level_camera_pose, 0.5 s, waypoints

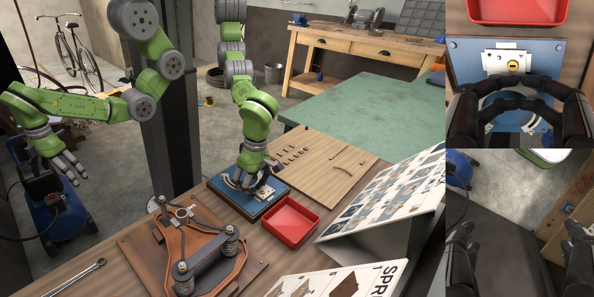R -502 520 584, 0 100 0, 96 0 -28, 126, tips 18 -74 147, 18 74 147, -18 74 147, -18 -74 147. L 89 518 531, 0 100 0, -74 0 -68, 2, tips 19 9 131, 18 -9 131, -18 -6 129, -18 6 129. Base. Camera 1365, 1 58 82, 100 -1 0
R374630396500600500596500472126t500500500i500500500m500500500r500500500 L522629383500600500426500432002t500500500i500500500m500500500r500500500 B500500500

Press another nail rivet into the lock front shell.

L522634383500600500426500432000t500496497i500506496m500505498r500497498
